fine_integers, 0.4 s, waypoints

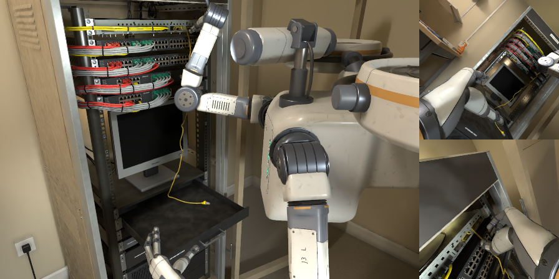R 322 -445 735, 71 -61 -37, -61 -79 13, 16, tips 15 25 124, 16 69 125, 6 43 75, -10 40 67, -21 39 60. L 336 75 216, -12 -99 10, -93 7 -37, 96, tips 15 12 123, 21 -106 124, 4 -106 125, -13 -107 122, -28 -104 102. Camera 209 699 765, 5 -93 -38, -100 -6 0
32193,-44538,73460,21807,-6369,14111,1623,1514,2485,12385,1552,6880,12492,633,4335,7454,-984,4036,6653,-2146,3933,5999,33561,7503,21578,8490,-14271,14505,9600,1504,1196,12309,2111,-10563,12425,396,-10616,12531,-1256,-10692,12153,-2815,-10436,10223

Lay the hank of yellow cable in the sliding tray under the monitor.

32470,-44992,73636,21748,-6355,14134,1683,1527,2478,12377,1531,6909,12495,629,4341,7474,-985,4038,6672,-2129,3936,6020,33571,7503,21578,8491,-14272,14504,9600,1504,1195,12310,2112,-10562,12425,396,-10616,12531,-1257,-10692,12153,-2815,-10435,10223
